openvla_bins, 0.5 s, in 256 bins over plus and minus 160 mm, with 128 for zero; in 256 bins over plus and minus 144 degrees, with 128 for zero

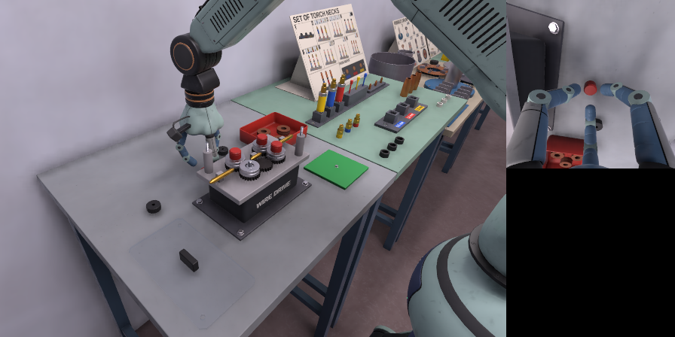R -116 -18 742, -3 81 59, -53 -51 68, 35, tips 0 -26 147, 22 13 146, -22 12 146. Base. Camera 467, 3 -81 -59

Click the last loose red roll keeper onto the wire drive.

128 141 138 128 128 128 63 128 128 128 128 128 128 128 128 128 128 128 128
